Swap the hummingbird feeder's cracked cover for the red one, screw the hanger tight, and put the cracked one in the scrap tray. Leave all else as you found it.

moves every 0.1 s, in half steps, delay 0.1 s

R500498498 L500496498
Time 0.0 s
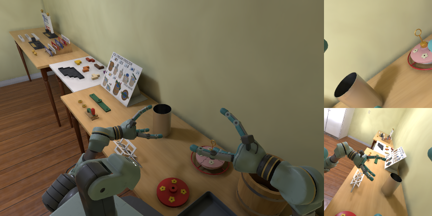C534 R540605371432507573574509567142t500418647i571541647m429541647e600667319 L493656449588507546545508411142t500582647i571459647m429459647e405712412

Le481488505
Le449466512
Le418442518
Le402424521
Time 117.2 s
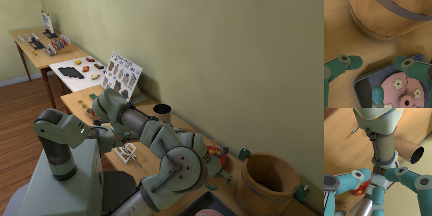C534 R474633413515582555539443573024t500480647i517510646m483510647e514595332 L566686393556582492563451440051t500533646i529484646m471483646e506671452

hold
hold
hold
hold
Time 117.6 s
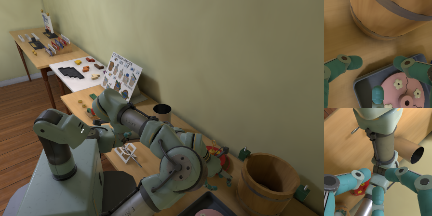C534 R474633413515582555539443573024t500480647i517510646m483510647e514595332 L566686393556582492563451440051t500533646i529484646m471483646e506671452

hold
L498496499
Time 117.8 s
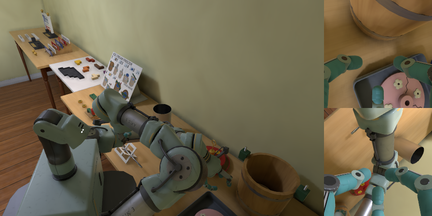C534 R474633413515582555539443573024t500480647i517510646m483510647e514595332 L566686393556582492563451440051t500533646i529484646m471483646e506671452

done
